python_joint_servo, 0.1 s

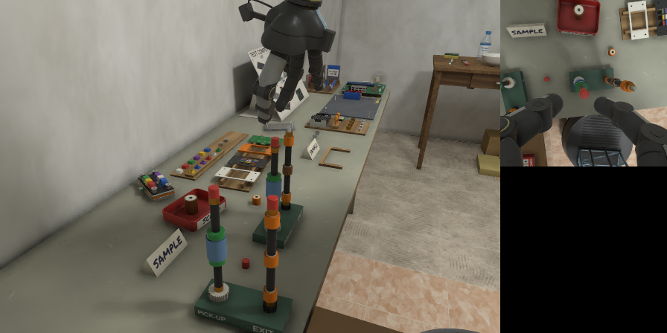R joints -53 39 -21 131 30 2 93, 520 260 305, 26 -5 -96, 7 -100 7, 36, tips 0 -37 176, 30 125 157, 0 23 178, -30 125 157. Torso joints 778. Camera 180 830 499, 51 -74 -43, -82 -57 0
arm.servo_j([-0.930, 0.674, -0.359, 2.285, 0.532, 0.039, 1.629])
arm.gripper.move(0.036)
arm.move_thumb(0.000, -0.037, 0.176)
arm.move_index(0.030, 0.125, 0.157)
arm.move_middle(0.000, 0.023, 0.178)
arm.move_ring(-0.030, 0.125, 0.157)
torso.move(0.778)

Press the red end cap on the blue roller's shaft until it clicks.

arm.servo_j([-0.828, 0.669, -0.292, 2.243, 0.452, 0.137, 1.526])
arm.gripper.move(0.024)
arm.move_thumb(0.000, -0.025, 0.176)
arm.move_middle(0.000, 0.021, 0.178)
